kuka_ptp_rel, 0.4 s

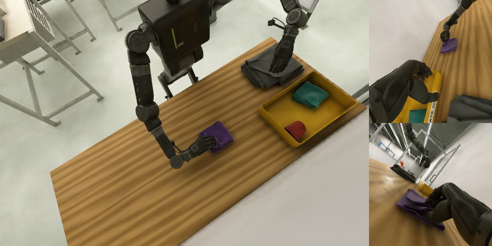R joints 33 25 -29 43 124 -88 -111, 459 -158 839, 2 75 -67, 2 67 75, 22, tips 15 28 124, 21 65 125, 4 65 125, -12 66 122, -28 67 109. L joints 46 90 -59 113 126 -42 -58, 371 326 1012, 11 -18 -98, -52 83 -21, 52, tips 15 -13 124, 21 -81 125, 4 -81 125, -13 -81 122, -28 -83 110. Torso joints 372. Base. Camera 711 -333 1786, -41 12 -91, 54 83 -14

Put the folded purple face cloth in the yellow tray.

R: PTP_REL {A1 0.47, A2 0.78, A3 0.05, A4 -1.14, A5 0.41, A6 -1.33, A7 -0.48}
R: GRIP(21.4)
L: GRIP(51.9)
